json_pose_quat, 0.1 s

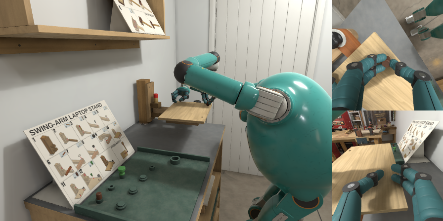R 556 -27 206, -19 95 -26, 98 19 -1, 13, tips 0 -16 145, 12 15 146, -12 15 147. L 379 -56 206, 8 -2 -100, -86 50 -8, 5, tips 0 11 144, 12 -10 146, -12 -11 146. Base. Camera -31 1049 510, 51 -81 -29, -85 -52 -3
{"right": {"position": [0.556, -0.027, 0.206], "rotation": [0.474, -0.507, -0.610, -0.384], "gripper": 0.013, "thumb": [0.000, -0.016, 0.145], "index": [0.012, 0.015, 0.146], "middle": [-0.012, 0.015, 0.147]}, "left": {"position": [0.379, -0.056, 0.206], "rotation": [0.030, -0.501, 0.864, -0.028], "gripper": 0.005, "thumb": [0.000, 0.011, 0.144], "index": [0.012, -0.010, 0.146], "middle": [-0.012, -0.011, 0.146]}, "base": [0.000, 0.000, 0.000]}

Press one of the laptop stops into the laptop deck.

{"right": {"position": [0.557, -0.027, 0.205], "gripper": 0.014, "thumb": [0.000, -0.016, 0.146], "index": [0.012, 0.015, 0.147]}, "left": {"position": [0.374, -0.053, 0.204], "gripper": 0.000, "thumb": [0.000, -0.014, 0.129], "index": [0.012, 0.010, 0.136], "middle": [-0.012, 0.009, 0.136]}}
